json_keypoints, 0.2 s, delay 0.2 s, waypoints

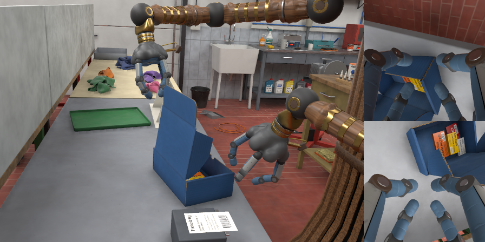R 708 -167 263, -17 35 -92, 70 70 13, 40, tips 0 -29 179, 29 0 179, 0 31 179, -28 0 179. L 444 112 95, 31 -38 -87, -69 54 -48, 63, tips 0 41 178, 42 0 179, 0 -41 179, -42 0 179. Base. Camera 782 987 558, -14 -93 -33, -99 13 6
{"right": {"points": [729.0, -209.0, 372.9, 686.9, -187.8, 258.5, 729.1, -145.9, 266.5], "thumb": [0.0, -29.1, 178.8], "index": [29.3, 0.0, 179.0], "middle": [-0.4, 30.5, 178.7], "ring": [-28.4, 0.1, 179.3]}, "left": {"points": [406.9, 157.1, 200.0, 414.9, 134.1, 75.4, 472.2, 89.0, 115.1], "thumb": [0.0, 41.5, 178.3], "index": [41.5, -0.1, 178.7], "middle": [0.1, -41.2, 178.8], "ring": [-41.6, -0.1, 178.7]}, "base": [0.0, 0.0, 0.000]}

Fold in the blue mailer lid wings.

{"right": {"points": [720.3, -188.6, 415.5, 692.2, -170.6, 298.0, 724.1, -138.7, 304.0], "thumb": [0.0, -21.1, 178.7], "index": [21.4, 0.0, 179.0], "middle": [-0.4, 22.9, 178.7], "ring": [-19.9, 0.1, 179.3]}, "left": {"points": [397.8, 129.8, 171.3, 385.2, 107.5, 46.9, 455.9, 72.8, 73.8], "thumb": [0.0, 41.3, 178.6], "index": [41.6, -0.1, 178.9], "middle": [0.1, -41.0, 178.3], "ring": [-42.1, -0.1, 178.2]}}
